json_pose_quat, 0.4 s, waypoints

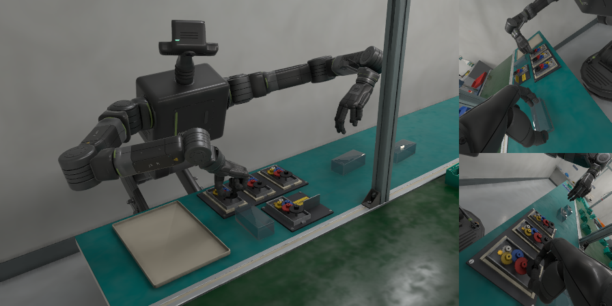R 504 -76 31, 0 0 -100, -9 100 0, 1, tips 17 34 106, 19 57 108, 7 45 63, -10 43 56, -22 42 51. L 502 380 121, 0 0 -100, -17 99 0, 59, tips 15 -10 125, 24 -84 125, 6 -84 125, -10 -40 66, -21 -39 60. Base. Camera 1400 -604 661, -78 46 -43, 54 84 -7
{"right": {"position": [0.504, -0.076, 0.031], "rotation": [0.002, -0.043, 0.999, 0.001], "gripper": 0.001, "thumb": [0.017, 0.034, 0.106], "index": [0.019, 0.057, 0.108], "middle": [0.007, 0.045, 0.063], "ring": [-0.010, 0.043, 0.056], "little": [-0.022, 0.042, 0.051]}, "left": {"position": [0.502, 0.380, 0.121], "rotation": [0.000, 0.085, -0.996, 0.002], "gripper": 0.059, "thumb": [0.015, -0.010, 0.125], "index": [0.024, -0.084, 0.125], "middle": [0.006, -0.084, 0.125], "ring": [-0.010, -0.040, 0.066], "little": [-0.021, -0.039, 0.060]}, "base": [0.000, 0.000, 0.000]}

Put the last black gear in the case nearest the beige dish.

{"right": {"position": [0.504, -0.076, 0.032], "gripper": 0.007, "thumb": [0.017, 0.030, 0.106], "index": [0.018, 0.061, 0.108], "little": [-0.021, 0.041, 0.052]}, "left": {"gripper": 0.060, "thumb": [0.015, -0.009, 0.125]}}
